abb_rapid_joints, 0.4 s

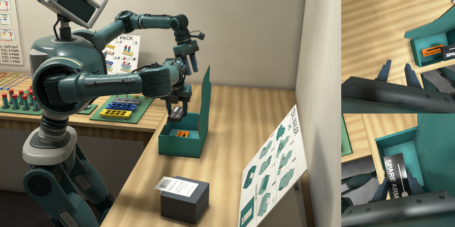R joints 100 22 -101 106 95 -62 8, 417 31 142, 9 32 -94, 97 -26 0, 49. L joints 113 62 -102 105 99 -78 2, 489 276 228, 27 -16 -95, -65 -76 -6, 37. Torso joints 408. Base. Camera 352 -1515 779, 2 92 -38, 100 -3 0
T_ROB_R: MoveAbsJ [100.5,22.0,-100.7,105.9,94.8,-61.9,8.3], vmax, fine, tool0;
T_ROB_R: g_MoveTo 49.0;
T_ROB_L: MoveAbsJ [113.3,62.4,-102.0,105.2,98.8,-78.1,1.7], vmax, fine, tool0;
T_ROB_L: g_MoveTo 37.5;
Set_torso [408.0];
Set_base [0.0,0.0,0.0];

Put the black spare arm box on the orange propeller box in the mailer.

T_ROB_R: MoveAbsJ [97.0,18.4,-100.8,100.6,93.4,-59.7,4.5], vmax, fine, tool0;
T_ROB_R: g_MoveTo 46.8;
Set_base [0.0,-0.1,0.0];
